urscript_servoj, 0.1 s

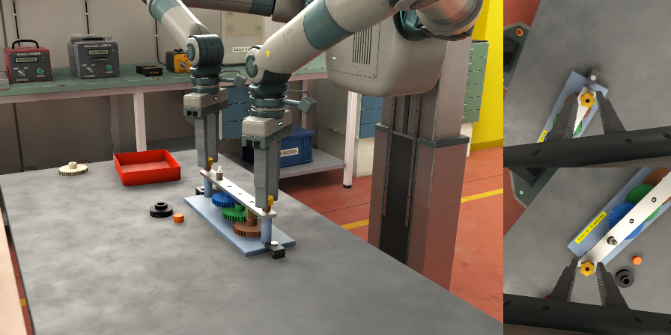R joints 99 26 -118 122 -96 65 149, 474 -90 907, 0 0 -100, 81 59 0, 37. L joints 104 40 -126 127 83 -62 -148, 474 202 907, 0 0 -100, 80 60 0, 37. Torso joints 745. Base. Camera 959 1064 1286, -44 -84 -30, -89 46 0
servoj([1.7348, 0.4451, -2.0581, 2.1256, -1.6678, 1.1376, 2.6017]) # right
rq_move(182) # right
servoj([1.8222, 0.6948, -2.1962, 2.2081, 1.4408, -1.0871, -2.5879]) # left
rq_move(182) # left
set_torso([0.745])
set_base([0.000, 0.000, 0.0000])

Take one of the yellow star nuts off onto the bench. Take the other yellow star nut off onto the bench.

servoj([1.7349, 0.4426, -2.0572, 2.1233, -1.6650, 1.1381, 2.6009]) # right
rq_move(255) # right
servoj([1.8222, 0.6954, -2.1959, 2.2082, 1.4421, -1.0870, -2.5891]) # left
rq_move(255) # left
set_base([0.000, 0.000, 0.0001])
